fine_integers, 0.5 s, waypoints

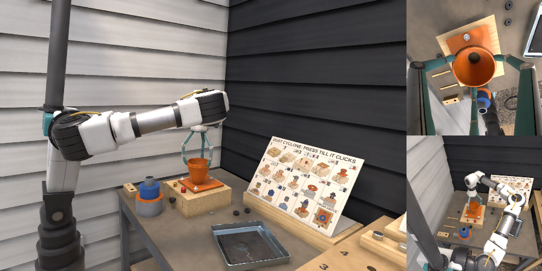R 589 -38 210, 0 -1 -100, -75 -66 1, 105, tips 0 -59 199, 51 30 200, -51 30 199. Base. Camera -25 -962 579, 55 81 -22, 83 -56 4
58870,-3848,20974,28572,-12846,27,10538,0,-5860,19918,5099,2992,19970,-5141,3006,19943,0,0,0

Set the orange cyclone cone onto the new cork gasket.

58847,-3841,23454,28551,-12832,35,12520,0,-6911,19915,5996,3518,19996,-6043,3517,19966,2,3,3
